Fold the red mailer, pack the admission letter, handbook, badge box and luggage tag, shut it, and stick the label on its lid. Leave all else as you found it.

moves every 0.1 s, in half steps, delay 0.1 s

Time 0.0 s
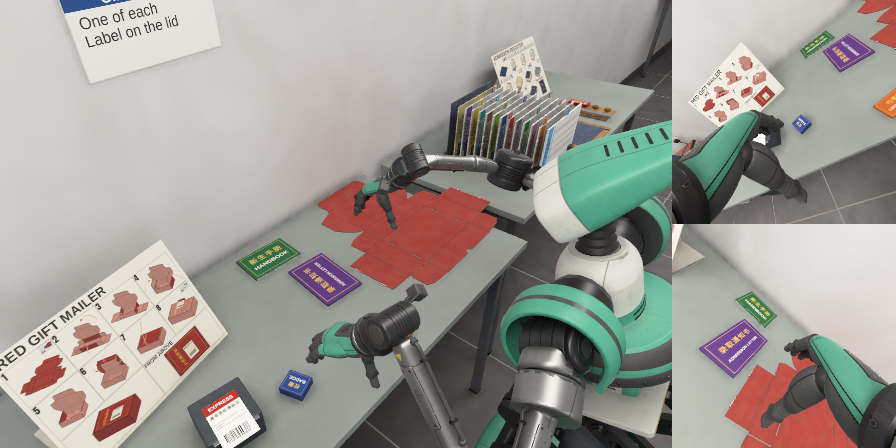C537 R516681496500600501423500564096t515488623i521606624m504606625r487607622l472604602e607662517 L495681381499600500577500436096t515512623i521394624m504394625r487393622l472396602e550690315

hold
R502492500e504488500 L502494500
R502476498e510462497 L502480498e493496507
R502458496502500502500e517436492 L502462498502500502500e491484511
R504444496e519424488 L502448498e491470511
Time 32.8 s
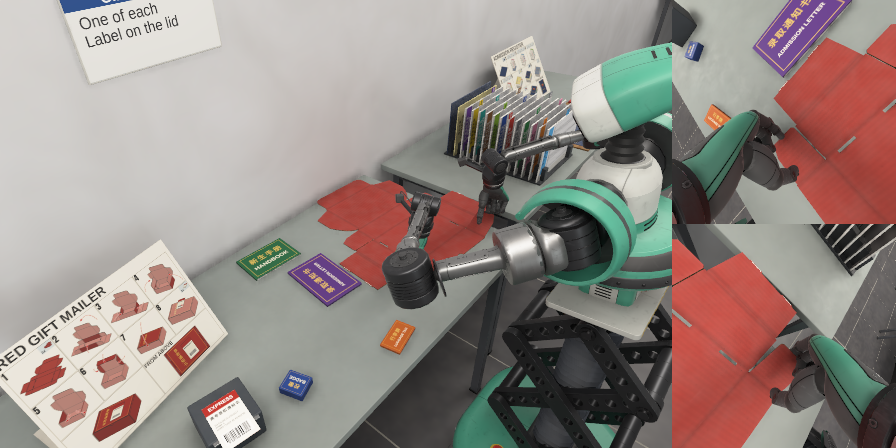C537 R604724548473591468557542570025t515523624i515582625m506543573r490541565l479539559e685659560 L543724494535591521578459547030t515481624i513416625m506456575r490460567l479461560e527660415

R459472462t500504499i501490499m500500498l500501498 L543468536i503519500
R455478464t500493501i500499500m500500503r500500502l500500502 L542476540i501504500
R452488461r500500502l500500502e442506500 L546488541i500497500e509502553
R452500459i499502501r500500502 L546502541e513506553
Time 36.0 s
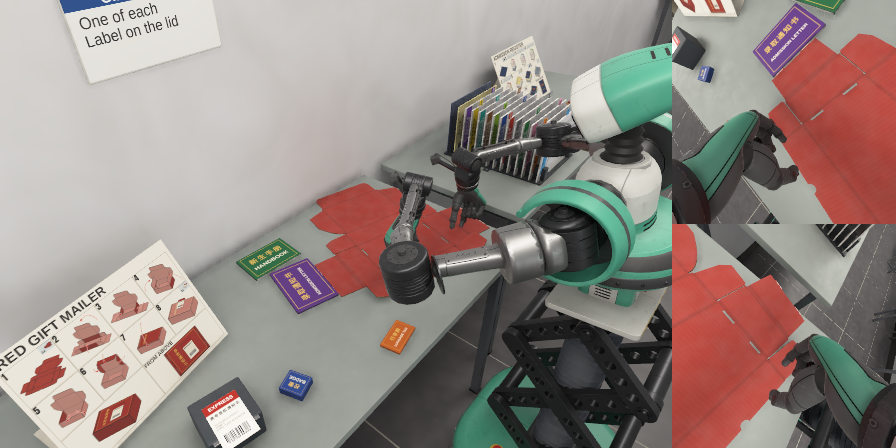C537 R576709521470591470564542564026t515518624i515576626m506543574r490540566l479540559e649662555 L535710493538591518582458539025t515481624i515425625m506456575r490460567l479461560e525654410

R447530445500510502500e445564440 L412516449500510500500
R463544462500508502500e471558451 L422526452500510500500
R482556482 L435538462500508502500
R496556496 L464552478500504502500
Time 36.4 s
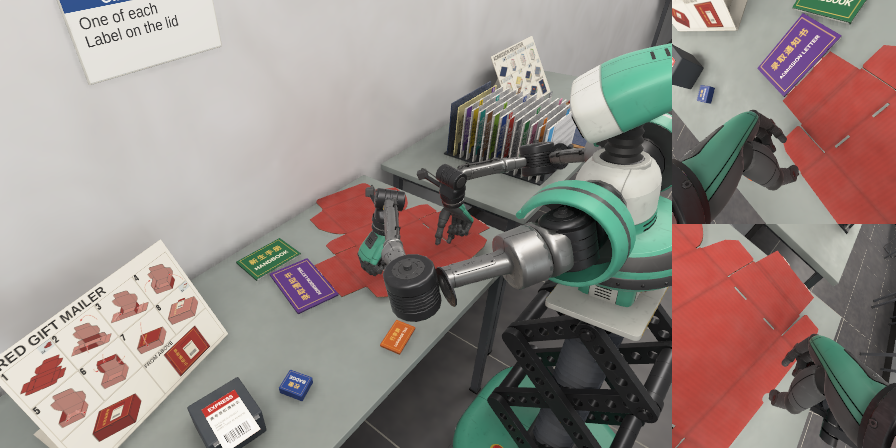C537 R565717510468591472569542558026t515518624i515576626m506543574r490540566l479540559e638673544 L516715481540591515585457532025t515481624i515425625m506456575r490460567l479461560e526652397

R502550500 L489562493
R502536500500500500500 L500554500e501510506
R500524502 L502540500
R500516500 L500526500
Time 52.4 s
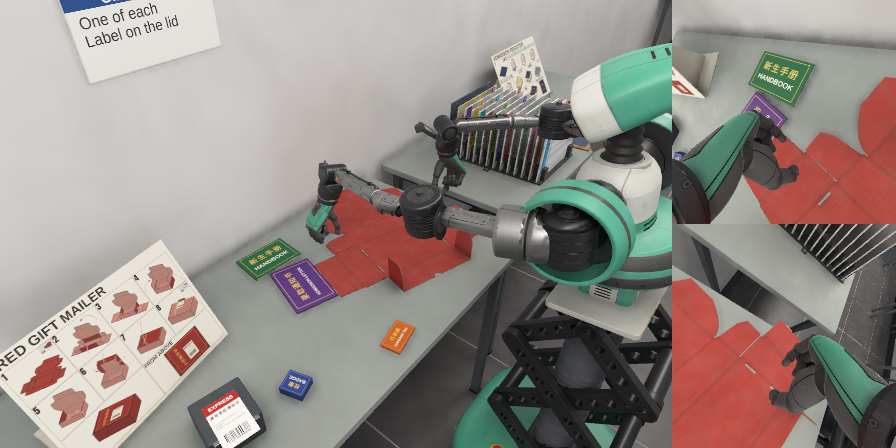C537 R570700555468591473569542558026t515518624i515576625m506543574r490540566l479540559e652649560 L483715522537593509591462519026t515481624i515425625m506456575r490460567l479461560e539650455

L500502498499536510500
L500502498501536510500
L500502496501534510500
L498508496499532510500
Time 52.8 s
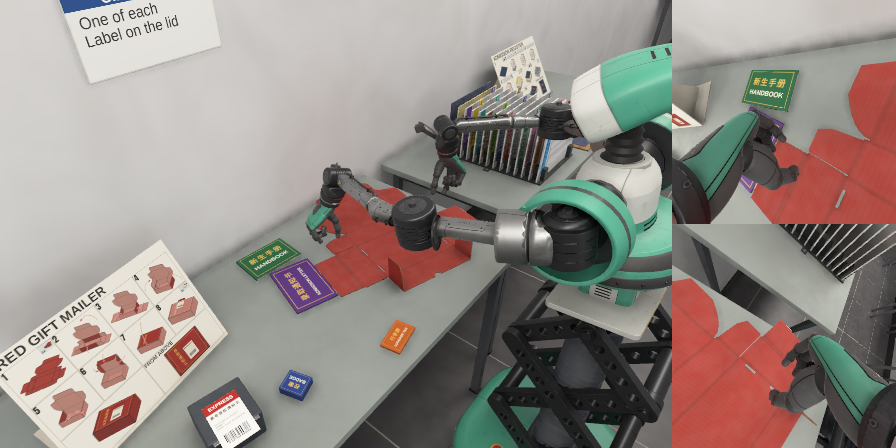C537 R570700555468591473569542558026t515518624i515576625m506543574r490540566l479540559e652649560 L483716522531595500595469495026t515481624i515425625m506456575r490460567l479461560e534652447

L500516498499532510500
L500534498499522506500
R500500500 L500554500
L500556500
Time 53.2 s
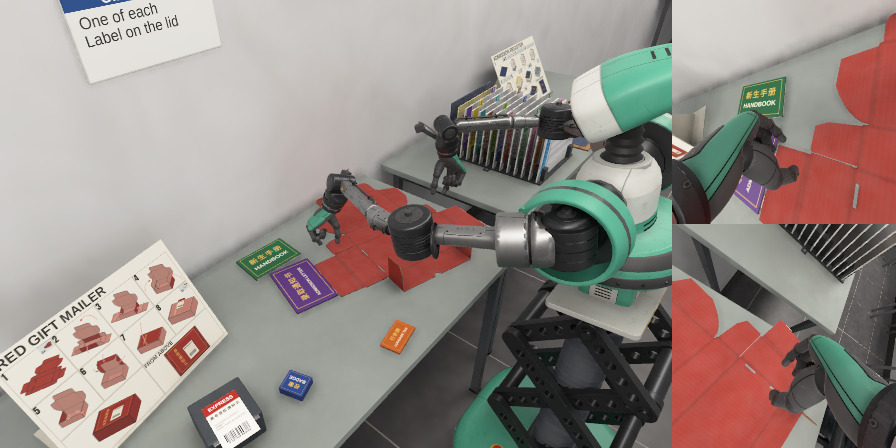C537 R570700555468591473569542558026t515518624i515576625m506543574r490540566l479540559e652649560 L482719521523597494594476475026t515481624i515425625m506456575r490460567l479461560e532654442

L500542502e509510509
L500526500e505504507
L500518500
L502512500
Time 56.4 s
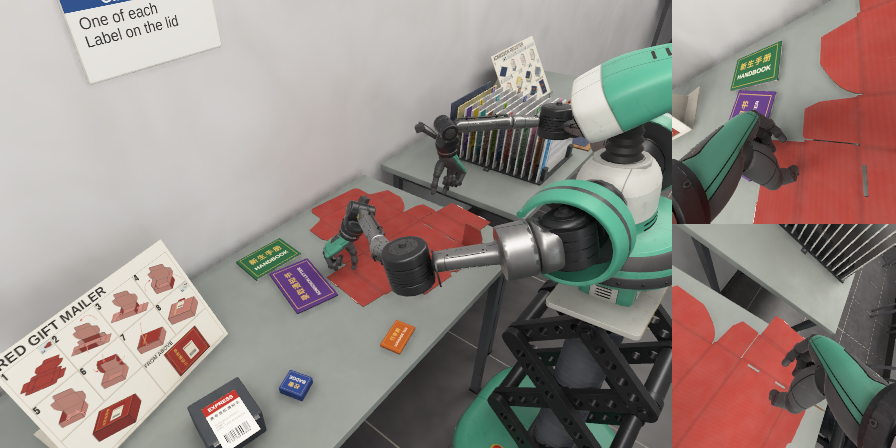C537 R570700555468591473569542558026t515518624i515576625m506543574r490540566l479540559e652649560 L494730504522597495594477475026t515481624i515425626m506456575r490460567l479461560e527657420

hold
hold
Li499500499
L505506494
L511506487
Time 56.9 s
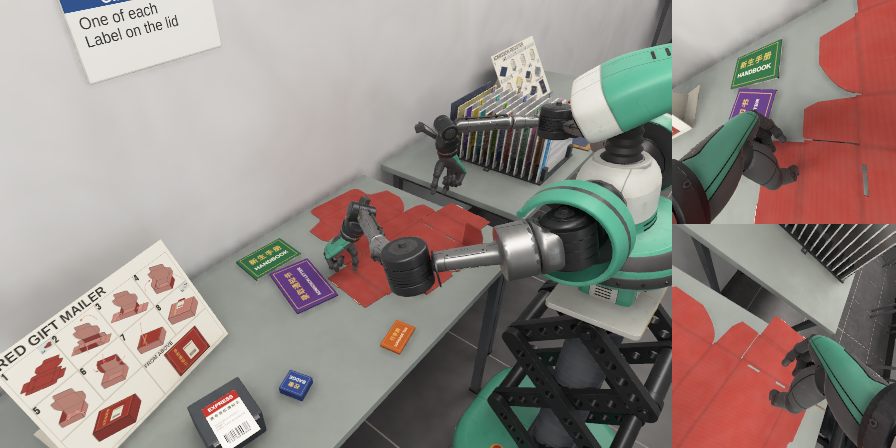C537 R570700555468591473569542558026t515518624i515576625m506543574r490540566l479540559e652649560 L494730504523597494594477475025t515481624i515425626m506456575r490460567l479461560e526657419

L516506481
L520506476
L522506476
L523506474i500501500
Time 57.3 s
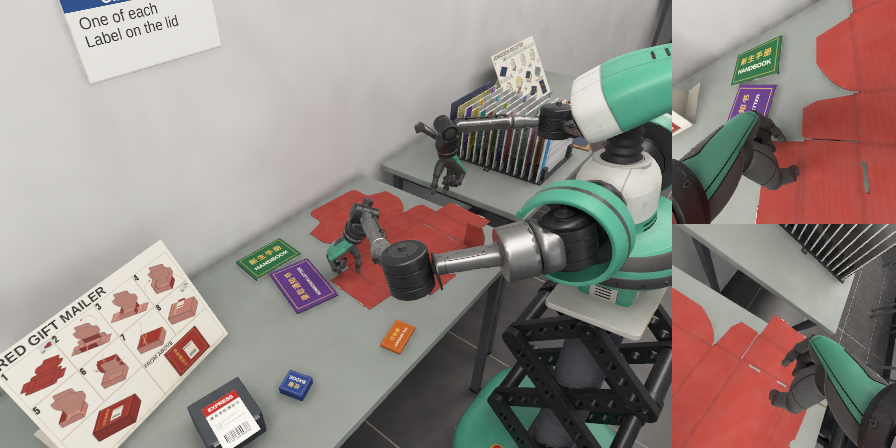C537 R570700555468591473569542558026t515518624i515576625m506543574r490540566l479540559e652649560 L497730501523597494594477475026t515481624i514425625m506456575r490460567l479461560e526657416

L522506476i501501501
L522506476
L520506476
L514508483
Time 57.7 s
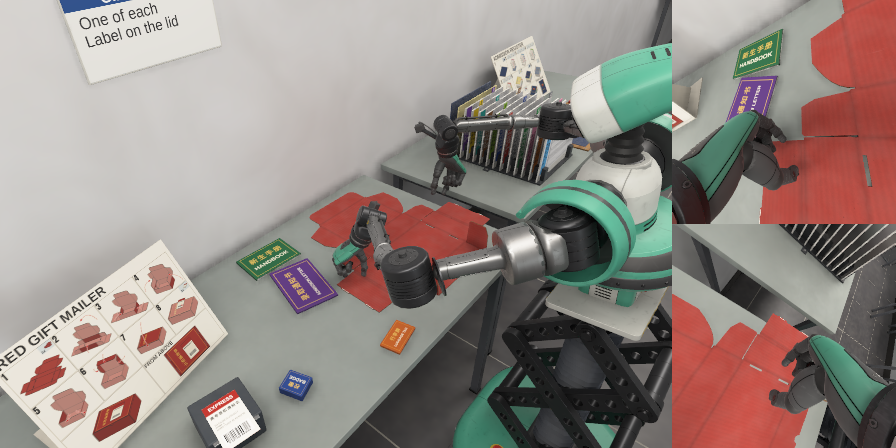C537 R570700555468591473569542558026t515518624i515576625m506543574r490540566l479540559e652649560 L501730497522597494594477475026t515481624i515425626m506456575r490460567l479461560e526657411

L507508491
Li499500500
hold
R500502504500498500500 L502504496
R497512526500492500500 L502486498498496496500
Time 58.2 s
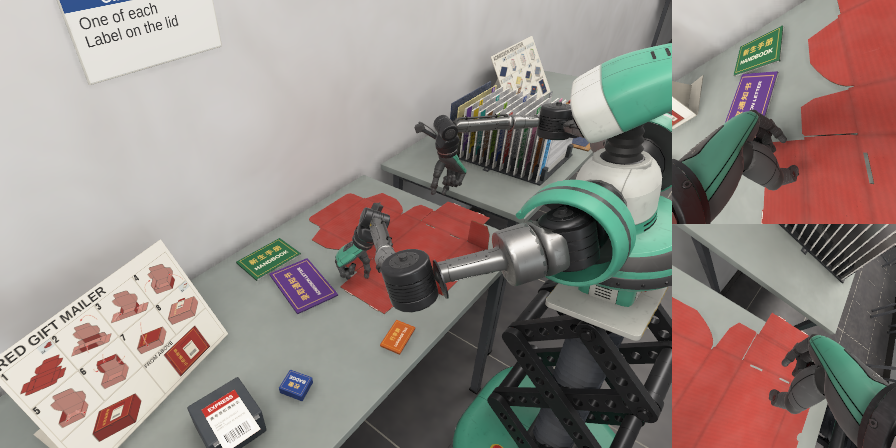C537 R570700555468591473569542558026t515518624i515576625m506543574r490540566l479540559e652649560 L502730495522597494594477475025t515481624i515425626m506456575r490460567l479461560e526656409

R495524550500486500500 L500468502500490496500
R494530564500482502500 L495466512501478494500
R494532564500480502500 L492480517501466492500e499492530
R494534564500480500500 L492490521501462492500
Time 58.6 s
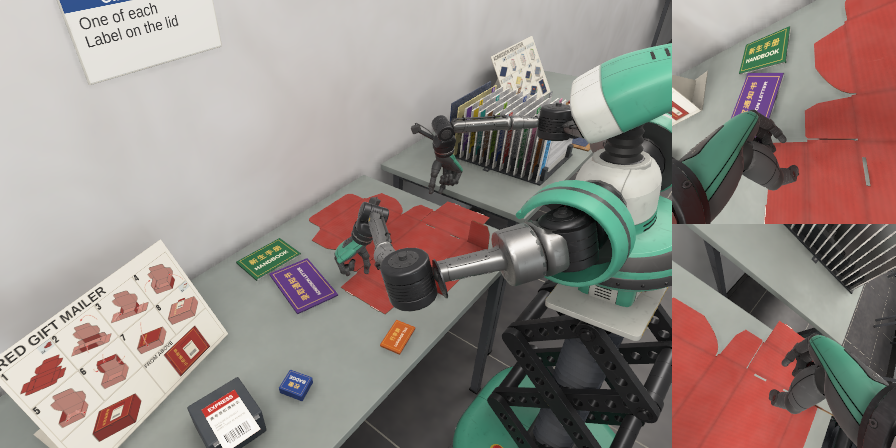C537 R569704563470591470564542564026t515518624i515576625m506543574r490540566l479540559e652650560 L502726495525597496595474482025t515481624i515425626m506456575r490460567l479461560e526655410

R494534564500482500500 L490492519501462492500
R494536560500482500500 L490496517501460492500
R495536554502484502500 L490494519503460492500
R494540540502488502500 L492494519503462492500
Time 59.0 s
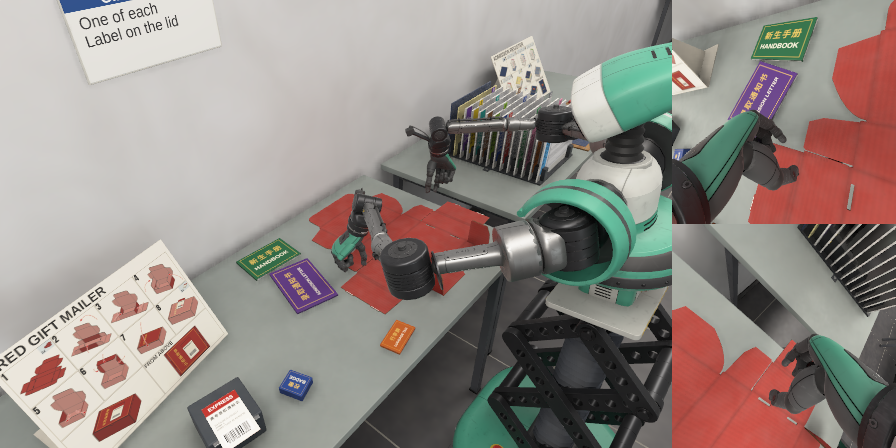C537 R568711576475590466555543572026t515518624i515576625m506543574r490540566l479540559e650651559 L500724500531595505594468509025t515481624i515425626m506456575r490460567l479461560e526655417

R498546524 L492494517501462492500
R499548508500498500500 L492494517501462492500
R500548502 L490494517501462492500
R500540500 L490496519503460492500
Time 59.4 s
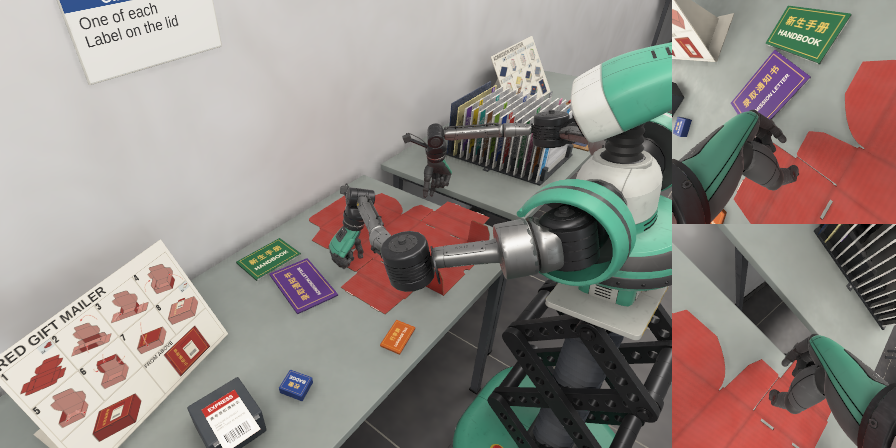C537 R567721582476590464550543575026t515518624i515576625m506543574r490540566l479540559e648656557 L498723505534592517585462536025t515481624i515425626m506456575r490460567l479461560e528657425

R500532498502500500500e496506498 L492502519503464492500
R500522498 L497518514500476496500e507504529
R498516500 L499532508500488498500e506506521
R500512500 L500532504
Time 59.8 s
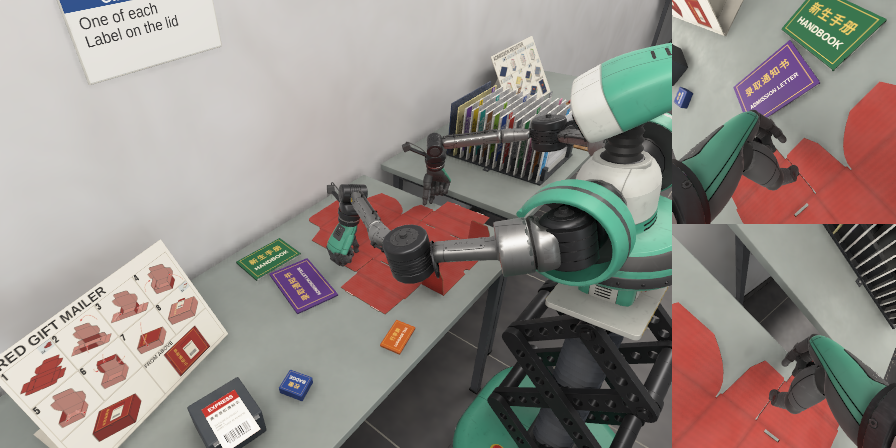C537 R567727582476591465550542575026t515518624i515576625m506543574r490540566l479540559e647657556 L497724508534591524574458552025t515481624i515425626m506456575r490460567l479461560e529658430

R500512500 L500526500
L500514500
hold
hold
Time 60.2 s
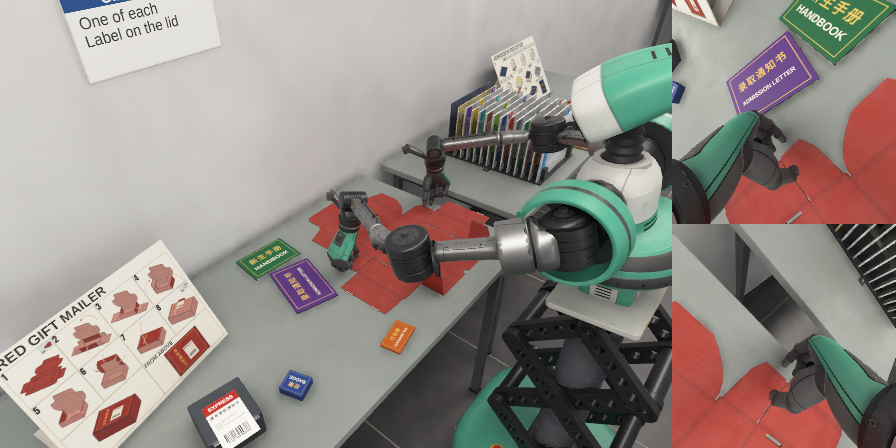C537 R567729582476591465550542575025t515518624i515574625m506543574r490540566l479540559e647657556 L497729509534591525573458554025t515481624i515426626m506456575r490460567l479461560e530659432

Ri500502500 L500504500i500499500
L500508500
hold
Ri500502501
Ri500502501 Li500497500
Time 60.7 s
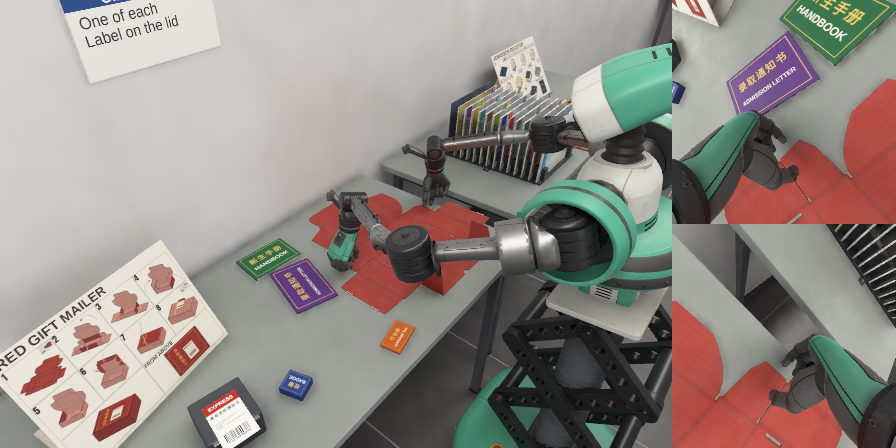C537 R567729582476591465550542575025t515518624i515574625m506543574r490540566l479540559e646657556 L497730508533591525573458554025t515481624i515427625m506457575r490460567l479461560e530659432

hold
R498504498i500503501 Li500496500
R495502493 L506500505
R489498489498498500500i500503500 L511496507i500496501
R485498485 L515496511i500497501
R483500484 L515498513
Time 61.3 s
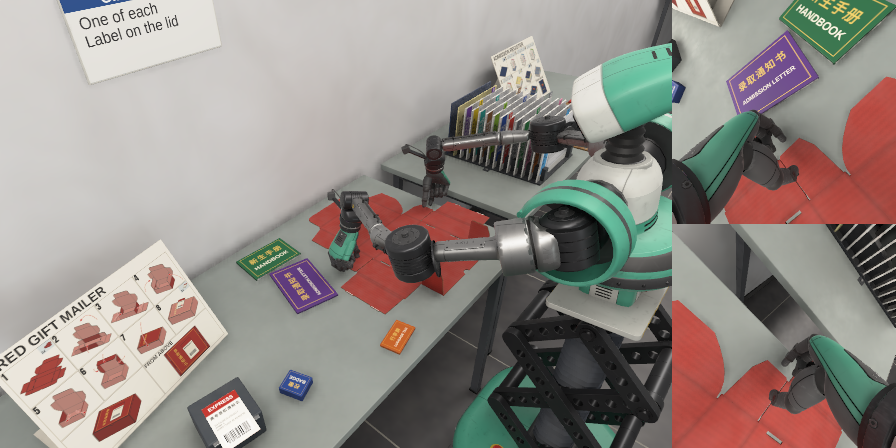C537 R566728581477591465550542576026t515518624i515576626m506543574r490540566l479540559e646657556 L498729509534591525573458554026t515481624i515424625m506456575r490460567l479461560e530659432

R485500485 L515498515
R487500487 L513500513i500501500
R493500491 L509500509
Ri500498500
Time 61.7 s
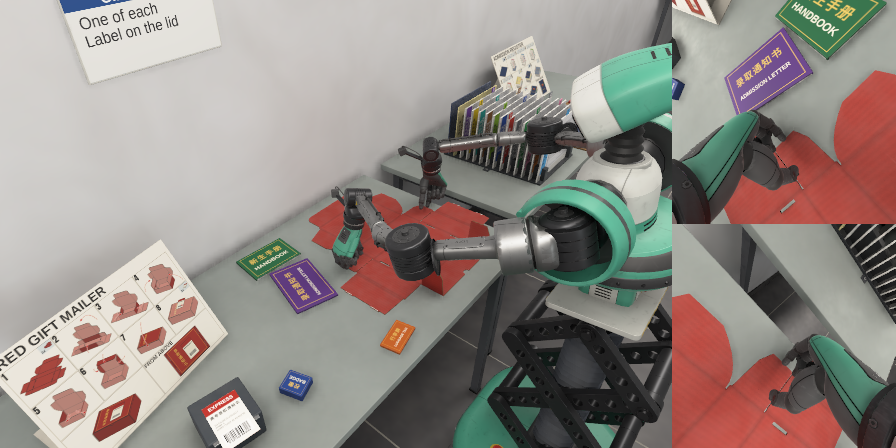C537 R563728578477591465550542576028t515518624i515579626m506543574r490540566l479540559e643657555 L501729512534591525573458554027t515481624i515421626m506456575r490460567l479461560e531659434

Ri500496500 Li500503500
Li500505500
R498502496i501495500
R497498494i501495500 L504498504i501506500
R495496493i501494500 L506496505
R495490493i501493499 L506490505i501507499
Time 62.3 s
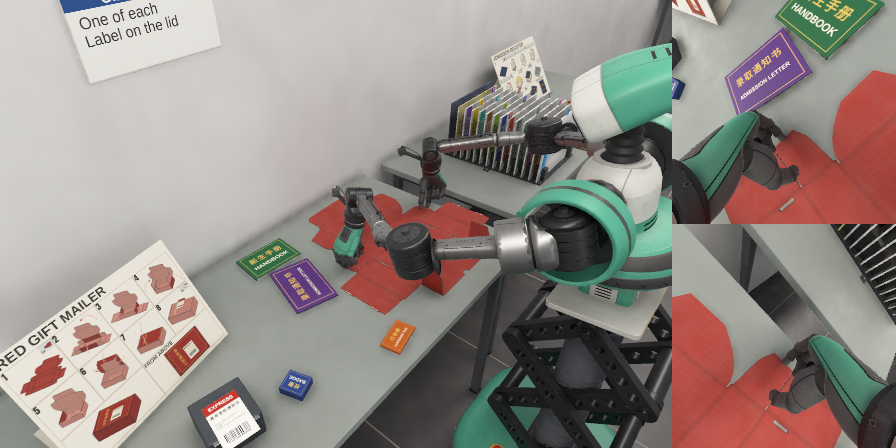C537 R563728578477591465550542576028t515518624i515579626m506543574r490540566l479540559e643657555 L501729512534591525573458554027t515481624i514421626m506456575r490460567l479461560e531659434

R495484493i501491499 L506484505i501509499
R495478493i501490499 L507478507i501510499
R493476491i501489499 L509476507i501511499
R489474489i502488499 L511474511i502512498
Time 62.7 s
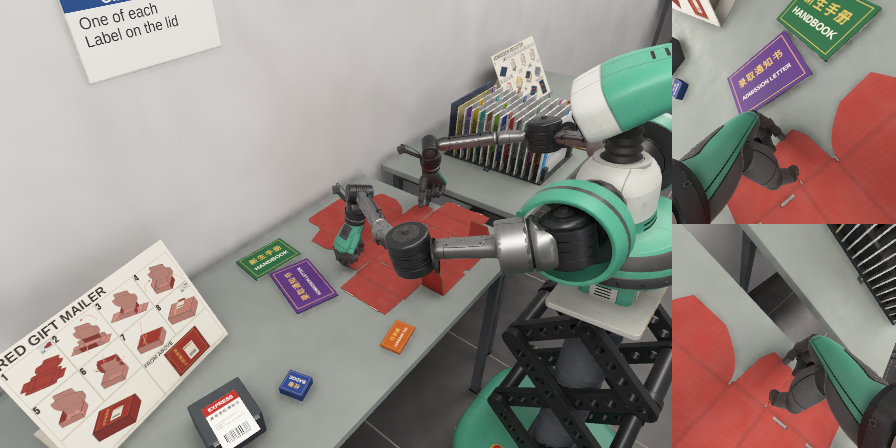C537 R563725578477591465550542576028t515518624i514580626m506543574r490540566l479540559e643656555 L501726512533591525573458554028t515481624i514420626m506456575r490460567l479461560e530658434

R487472487i502487499 L513472513i502513498
R484470482i502486498 L516470518i502514498
R480466478i502485498 L520468520502500498500i502515498
R476466474i503484498 L524468524i503516498
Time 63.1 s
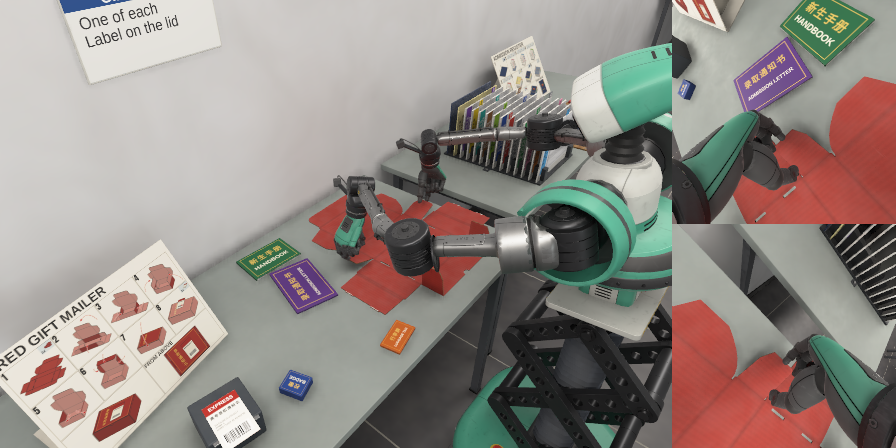C537 R561720576477591466551541576029t515518624i514580626m506543574r490540566l479540559e643654555 L502720514533591525573459554028t515481624i514420625m506456575r490460567l479461560e530657435

R478472476i503484498 L522472522i503516498
R504496502i503484498 L498494496i503516498
R529516531e531500515 L471516469e489498471
R531520533 L467520467
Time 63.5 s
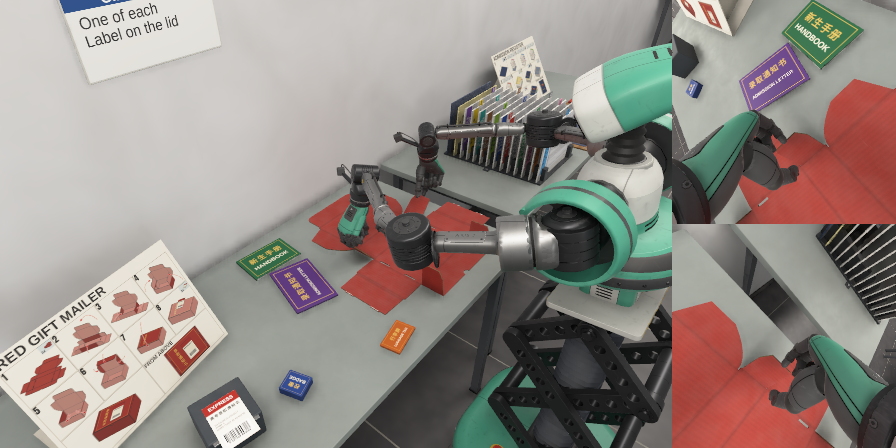C537 R560713574477591466550541576023t515518624i516569624m506543574r490540566l479540559e642652555 L504714515533591525573459554022t515481624i516431624m506456575r490460567l479461560e530655436

R514504517i499506501 Li499494502
Ri498510502 Li498489502
Ri498510502
Li499495500
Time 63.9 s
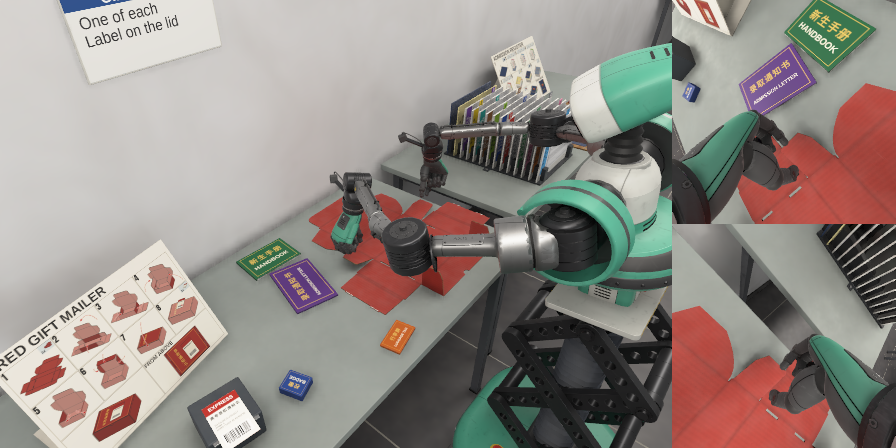C537 R563716579477590464550543576023t515518624i516570625m506543574r490540566l479540559e646652557 L500716511534591525573458554023t515481624i516430625m506456575r490460567l479461560e528654432

hold
hold
L500502500
hold
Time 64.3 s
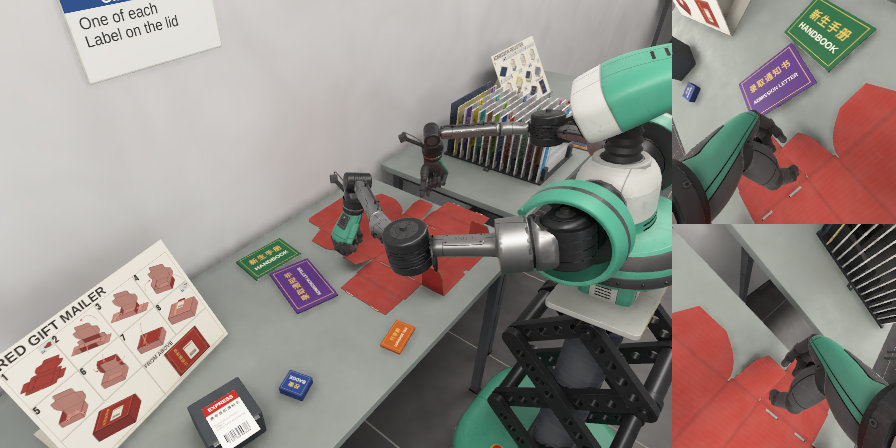C537 R563716579477590464550543576026t515518624i515575626m506543574r490540566l479540559e646652557 L500717511534591525573458554025t515481624i515425625m506456575r490460567l479461560e528654432

L500500500
hold
hold
R511526511 L487526485
R522552520 L477552472
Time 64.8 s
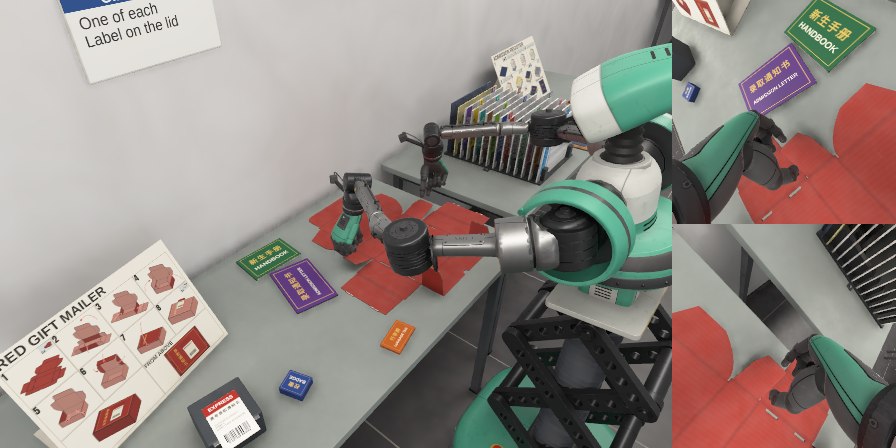C537 R564716579477590464550543576026t515518624i515575626m506543574r490540566l479540559e646652557 L500717511534591526573458554025t515481624i515425625m506456575r490460567l479461560e528655432

R519562516 L482562476
R504548502 L497548494
R489528487 L511528511
R482510480 L518512520
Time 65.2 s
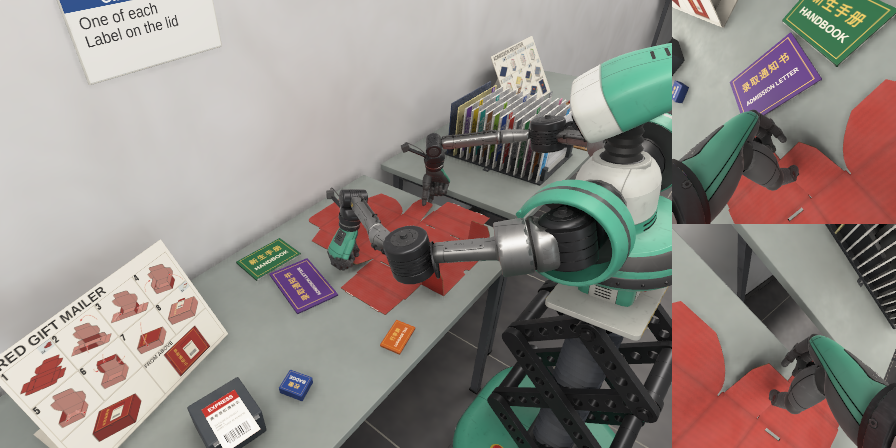C537 R566727581477590464550543575026t515518624i515575626m506543574r490540566l479540559e647657556 L497728508534591525573458554025t515481624i515425625m506456575r490460567l479461560e529659430

R478500476 L524500524
R480498476 L522496522
R482494480 L520492520
R484490482 L517488516
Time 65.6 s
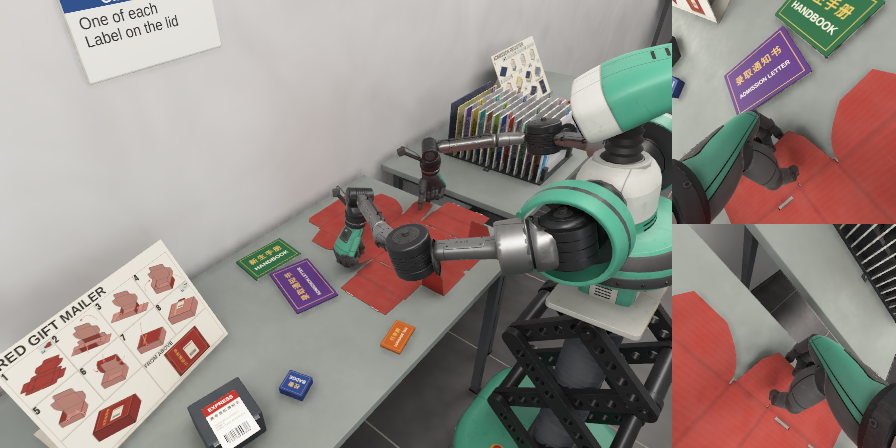C537 R562728576477590464550543576026t515518624i515575626m506543574r490540566l479540559e643658554 L502728513534591525573458554025t515481624i515425625m506456575r490460567l479461560e531660434

R483478484 L517478516
R482466480 L518466520
R478458476e486478499 L524460524
R473460471i500500499 L528462527
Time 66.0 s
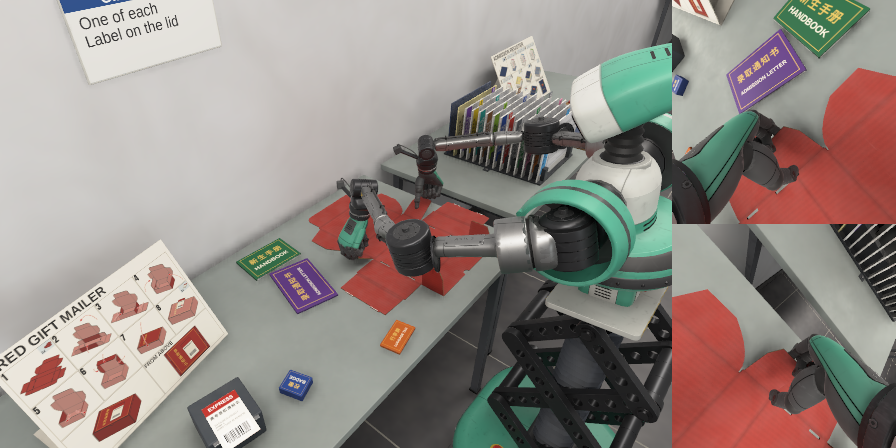C537 R558723573477590464550543575026t515518624i515575626m506543574r490540566l479540559e641657554 L505723516534591526573458554025t515481624i515425625m506456575r490460567l479461560e531659436

R467466465 L533468535e507482529
R460476458 L538474542
R456488454i500498500 L544488544
R458502454 L544502544i499501501
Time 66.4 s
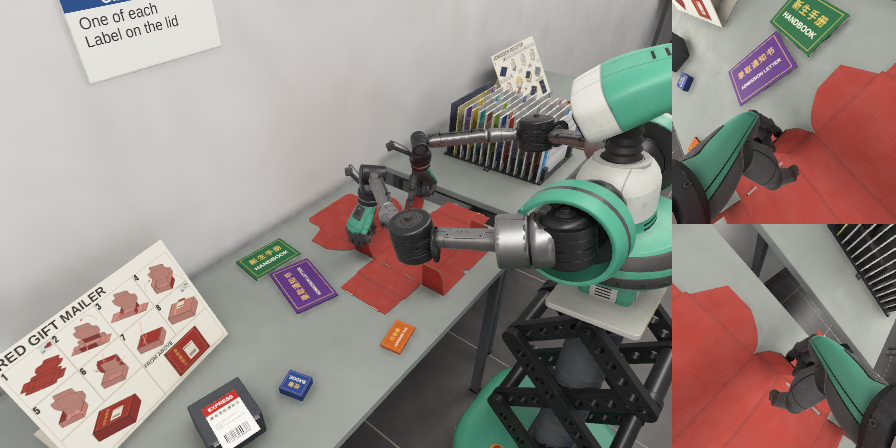C537 R551717565477590464550543575027t515518624i515577625m506543574r490540566l479540559e635653551 L512717524534591525573458554026t515481624i515424625m506456575r490460567l479461560e532656442

R462516460496500504500 L538518540502500496500i499502501
R469528467491500505500i500497500 L533528535507500493500
R476534476491500507500 L524534526507500491500
R482534480491500507500 L516534518507500493500
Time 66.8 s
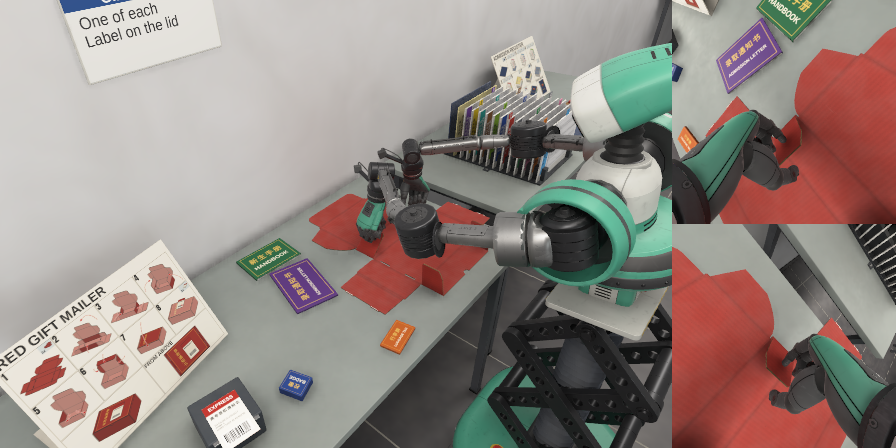C537 R544720557475589461549546574026t515518624i515576625m506543574r490540566l479540559e628655546 L520721532537589528571454553026t515481624i514425626m506457575r490460567l479461560e537658449

R489530487493500505500i500498500 L511530511505500494500i501502499
R493524491496500504500 L509524509505500494500
R496516498 L506516505
R498510500498500502500 L502508502502500498500
